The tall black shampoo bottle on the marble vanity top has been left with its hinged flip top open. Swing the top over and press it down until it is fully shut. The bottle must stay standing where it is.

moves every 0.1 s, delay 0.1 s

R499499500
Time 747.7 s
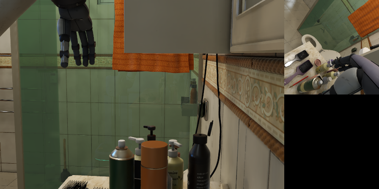C507 R468505406500600500511500599080t513490603i518589604m503590605r489590602e422517368

Rt506503501i500503499m500501500
Rt531522501i501508497m500508499r500503499
Rt549548489i503521488m500519496r499511496
R498500500t544570472i504527481m500530487r497524487
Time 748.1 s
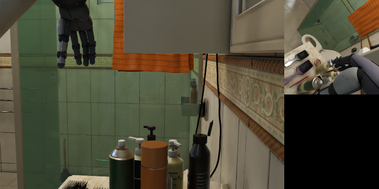C507 R468505405500600500511500599078t540506605i519596601m503597605r489593601e423517368

Rt512577460i504524481m500530483r496526483
Rt491557467i502515486m500517489r497519486
Rt484533479i501503497m501508493r498508494
Rt489512492i499497503
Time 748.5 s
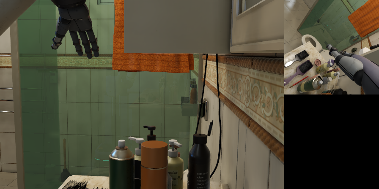C507 R468505405500600500512500599027t555582564i522620583m503625590r486619585e422516368

Rt495496504i494477518m500481511r500489508
Rt493482511i492450524m499437512r502457516
Rt485469511i493432518m501415484r505424497
Rt474462502i497445507m502433465r506428466
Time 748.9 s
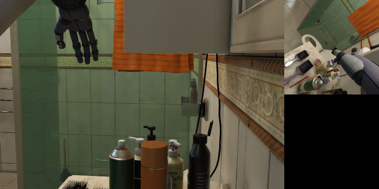C507 R468505405500600500512500599000t547576571i515589604m503587605r486594599e422516368

Rt476468496m502468462r505455458
Rt483479494r502486470
Rt491489496i500496499m500498492
Rt496497498r500500495
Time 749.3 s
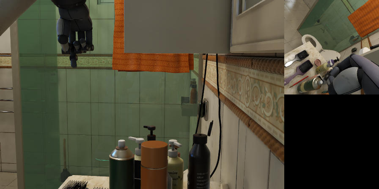C507 R468505405500600500511500599000t521540568i514545606m505537564r492533559e422516368

R500500501501501499500t497498499i501495498
R502503501503503499500
R505507501505506497500r500500499
R508511501507509496500i500497499
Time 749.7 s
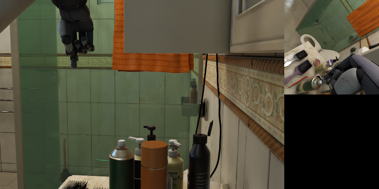C507 R468505406500600502513498599000t518538568i515541604m505537562r492534556e420516369

R512515502510512495500t500499500
R515519502512515494500i500498500
R517521503514517493500
R518523502514518492500i500501500e465500520
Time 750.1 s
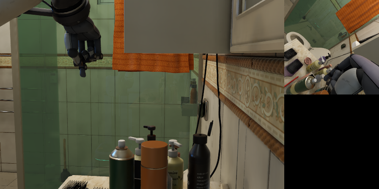C507 R473511407507599513527485595000t518537568i515539604m505536562r492534556e407512373

R518523502515518492500i500501501e471504522
R518523502515518492500
R518523503515518492500
R518523503515518492500
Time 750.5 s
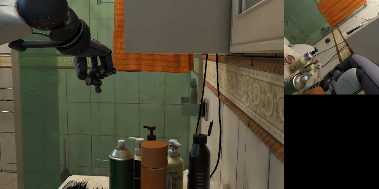C507 R481519408523593529545463581000t518537568i515540604m505536562r492534556e394513381

R519524504515518493500
R522524504515518493500
R530523506513519494500
R542522509510520494500
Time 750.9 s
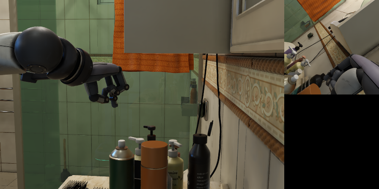C507 R488526410536585538556448565000t518537568i515540604m505536562r492534556e390514385

R553519512506519496500
R560517514503518497500
R558513513502516498500e540515513
R551510512501514498500
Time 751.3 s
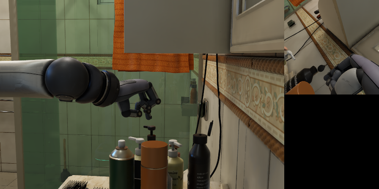C507 R507533413548581534566441547000t518537568i515540604m505536562r492534556e397519391

R539506510501510499500
R528504507500507499500
R517502505501505499500
hold
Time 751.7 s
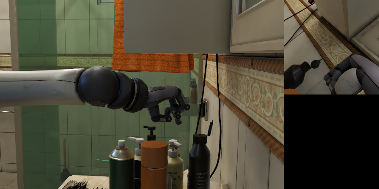C507 R521536416552580529570440539000t518537568i515540604m505536562r492534556e408524394

R502499501
hold
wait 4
R497498499
hold
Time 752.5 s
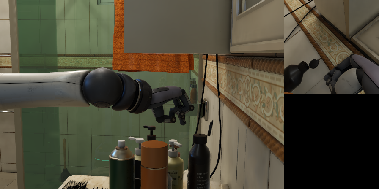C507 R522536416553580528571440537000t518537568i515540604m505536562r492534556e410525395

hold
hold
hold
R504498504
R510498508500500499500
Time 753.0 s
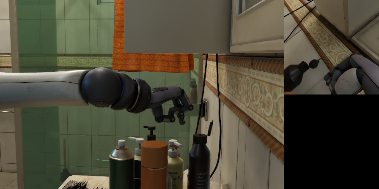C507 R522536416553580528571440537000t518537568i515540604m505536562r492534556e410525395

R519498514501500498500
R527499519
R531498523502500497500
R533497524502500497500
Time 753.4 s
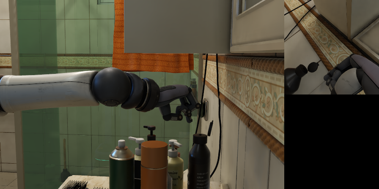C507 R529535421555579529570438536000t518537568i515540604m505536562r492534556e418529394

R533497524502500497500
R531496522501500497500
R526499518
R520502514500499500500
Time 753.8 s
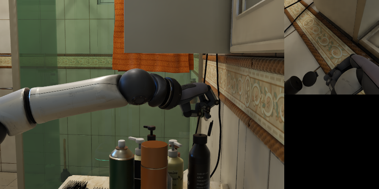C507 R541535429557577530568436535000t518537568i515540604m505536562r492534556e432538392

R512508509499499501500
R506513504499500503500
R498513502498500503500
R492510503498500504500
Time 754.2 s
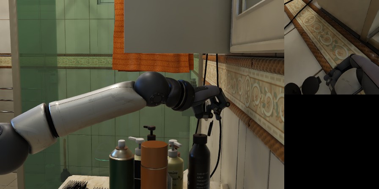C507 R545538432555578529569438536000t518537568i515540604m505536562r492534556e438543389

R486505504498500504500
R483502505498500505500
R481500505497500505500i500499500
R480501505497500506500i499500500
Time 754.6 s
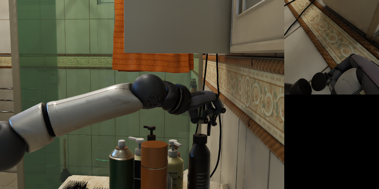C507 R541541433551582527572442538000t518537568i515540604m505536562r492534556e434541392

R482504504496500506500
R483507504497500506500
R487509504497500505500i500501500
R490511503
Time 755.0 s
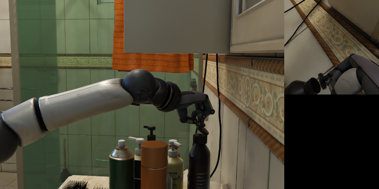C507 R535542435545586524576449540000t518537568i515539604m505536562r492534556e430540396

R494511502499500502500
R498512501i500501501
R500513501
R503517501i499500500
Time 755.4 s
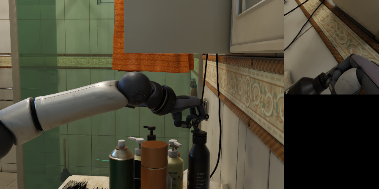C507 R533545436544587523577451540000t518537568i514540605m505536562r492534556e428540397

R505520503499500501500i500498499
R506521503i500498499
R506521503
R507519503i501495499
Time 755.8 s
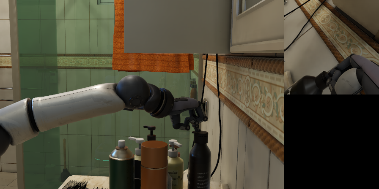C507 R533546436545586524576449540000t518537568i514545606m505536562r492534556e428541398

R507512503i501494498
R506504502i501493498
R504496501i502489497
R502489500i502488496
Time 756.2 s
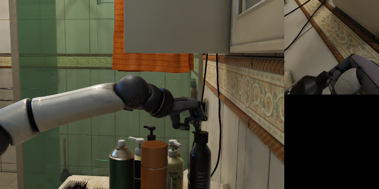C507 R533545436544587524577450540000t518537568i514545606m505536562r492534556e428541398

R499483499500500499500i501493497
R495480498501500497500i501495498
R494484497i500503501
R496492498501500498500i499505502
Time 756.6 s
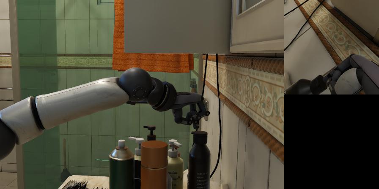C507 R533542436544587523577450540000t518536568i515536603m505536562r492534556e429540396

hold
Ri499503501
hold
R498498500
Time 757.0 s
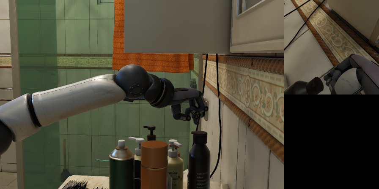C507 R533540435546586524576448540000t518537567i514540605m505536562r492534556e428539397

R495496498501500499500
R490494494502500497500
R480490487503500495500
R471487481504500493500
R461485476503500494500
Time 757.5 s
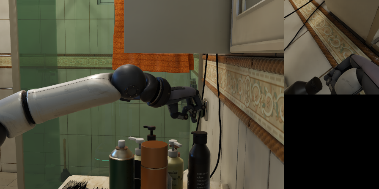C507 R529538433549583526574445539000t518537567i514540605m505536562r492534556e419534399

R454485473
R453487473
R457488475
R466491480
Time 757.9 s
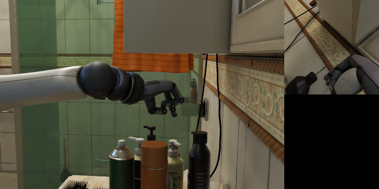C507 R514533425553580528571440537000t518537567i514540605m505536562r492534556e402526399

R475493486
R484496491
hold
hold
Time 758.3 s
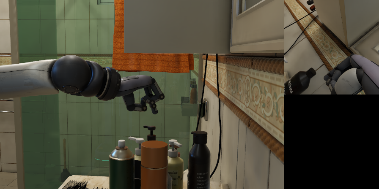C507 R506531420553580528571441537000t518537567i514540605m505536562r492534556e395524399

hold
hold
Rt500501503i500504501m500500501
Rt499497519i499518504m500502513r500499506
Rt497480534i500535503m499514531r499504527
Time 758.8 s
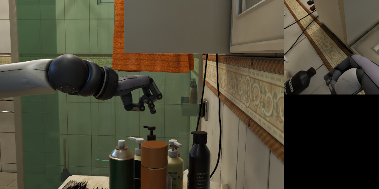C507 R506531420552581528571441538000t518537572i514545606m505536565r492533557e395524399

Rt495459533i502542499m498540540r498530545
Rt496456519i504530497m499550530r497554539
Ri504519496m500537514r498553521
Rt499485498m500519501r500528504
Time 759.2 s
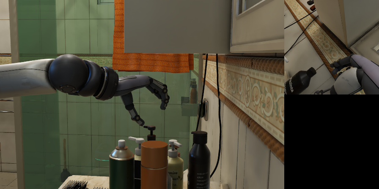C507 R506531420552581528571441538074t513496604i517583606m503581606r489577604e395524399

Rt500494499i501506498m500509499r501512498
Rr501505499
Rr500505499
Rm500501500
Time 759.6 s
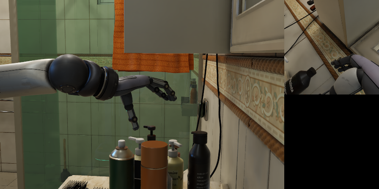C507 R506531420552581528571441538080t513490603i518587605m503590605r490589602e395524399

hold
hold
hold
hold
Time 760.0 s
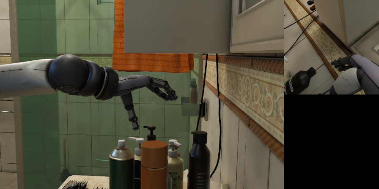C507 R506531420552581528571441538080t513490603i518587605m503590605r489590602e395524399

hold
hold
hold
hold
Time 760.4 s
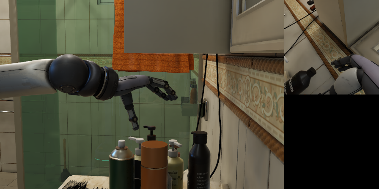C507 R506531420552581528571441538080t513490603i518587605m503590605r489590602e395524399

done
